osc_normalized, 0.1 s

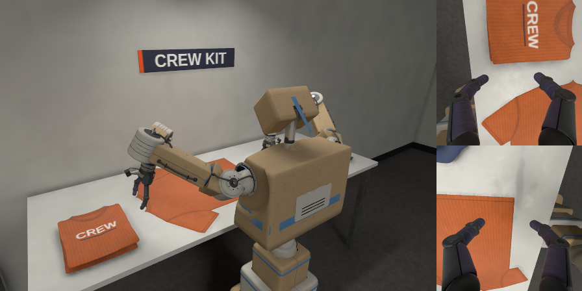R 391 -265 956, 0 0 -100, -100 0 0, 82, tips 0 -53 146, 0 46 147. L 371 485 997, 11 30 -95, 99 -2 11, 83, tips 0 53 146, 0 -46 147. Base. Camera -617 747 1633, 77 -51 -37, -55 -83 1

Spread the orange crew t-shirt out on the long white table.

[0.002, 0.000, -0.029, 0.000, 0.000, 0.000, -0.02, 0.000, 0.016, 0.000, 0.000, -0.023, 0.000, -0.029, -0.077, -0.030, -0.019, 0.014, -0.001, -0.05, 0.000, -0.014, 0.000, 0.000, 0.023, 0.000, 0.000, 0.000, 0.000]
